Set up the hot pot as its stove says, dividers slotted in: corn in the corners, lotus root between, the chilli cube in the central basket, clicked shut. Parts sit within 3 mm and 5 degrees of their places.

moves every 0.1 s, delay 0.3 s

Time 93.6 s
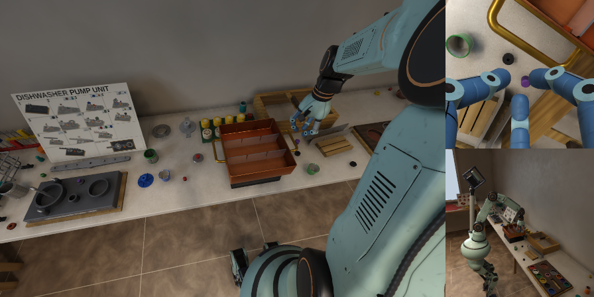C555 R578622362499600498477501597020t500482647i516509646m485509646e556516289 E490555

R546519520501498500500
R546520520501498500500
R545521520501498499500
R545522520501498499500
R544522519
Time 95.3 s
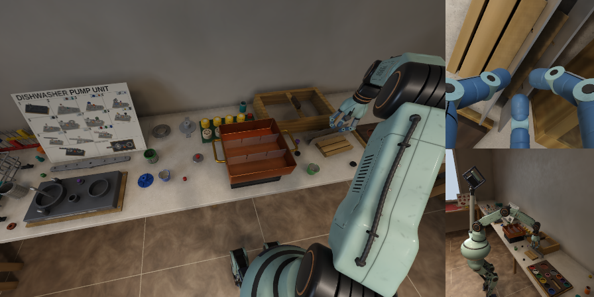C555 R631643384499600500470500595020t500482647i516509646m485509646e588550316 E490555

R499524500
R499522500
R500519500
R500513500
R500507500
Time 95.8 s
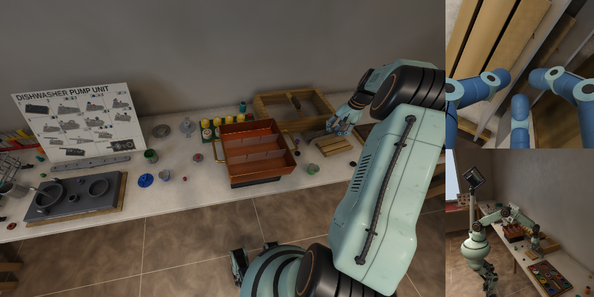C555 R631651384500600501470500595020t500482647i516509646m485509646e588552317 E490555

hold
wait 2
Rt500505500i496497500m504498500
hold
Rt500505500m504498500
Rt500505500i496498500m504497500
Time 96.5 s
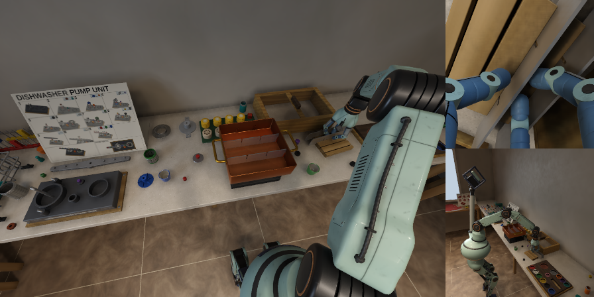C555 R631656384500600501470500595020t500482647i516509646m485509646e589555319 E490555

Rt500505500i496498500m504497500
Rt500505500i496498500m504497500
Rt500500499i495497500m502499500
Ri495497500m499500500
Rt500500499i495496499
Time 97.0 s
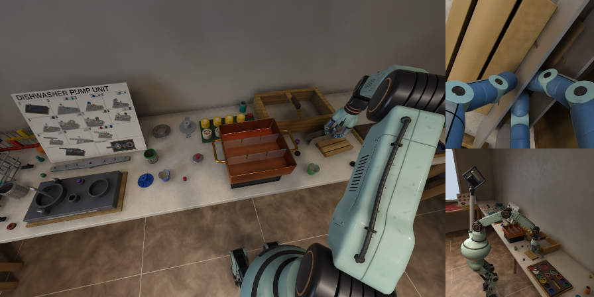C555 R631656384500600501470500595007t500489647i511506647m490506647e589555319 E490555

Rt500510496i491494493m510494494
Rt500518492i482489486m520488487
Rt500523487i476485479m526485480
hold
hold
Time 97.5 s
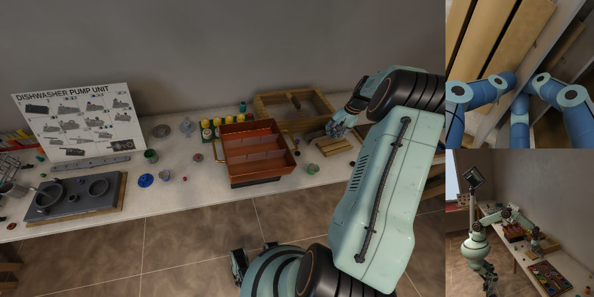C555 R631656384500600501470500595003t500489647i505504647m491505646e589555319 E490555

R500491501t500521487
R500482501
R500473500
R498466499
R492459497499498500500
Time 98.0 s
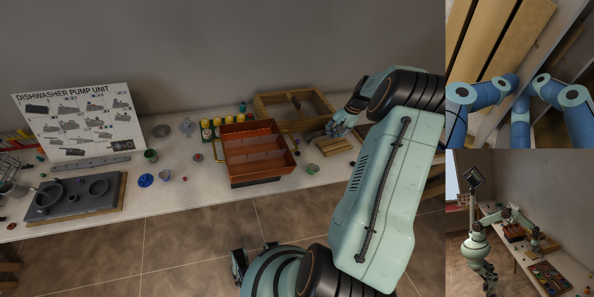C555 R631655384500600500470500595000t500491646i505504646m494504645e589554319 E490555

R483456495499496500500
R471461491500493500500
R462467488500489500500
R458471486500486501500
R457474486500484501500
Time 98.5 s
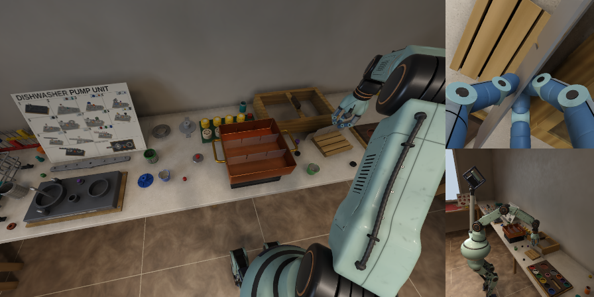C555 R627636383501600500467500594000t500491646i505504646m494504645e584544314 E490555

R457475486499482500500
R456474486499480500500
R456475486499478501500
R455477485500476501500
R454481485500475501500
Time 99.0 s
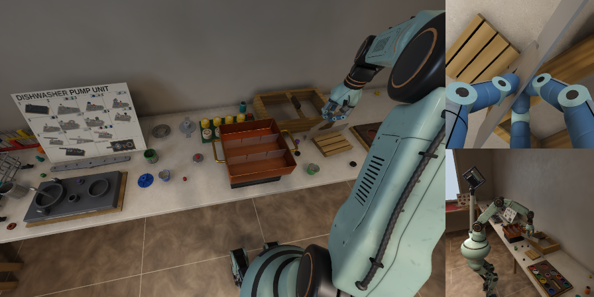C555 R605620376501600501443500582000t500491646i505504646m494504645e570527302 E490555

R453485485499474501500
R452490485499473500500
R451494484500472500500
R451498484500473501500
R450502484500474501500
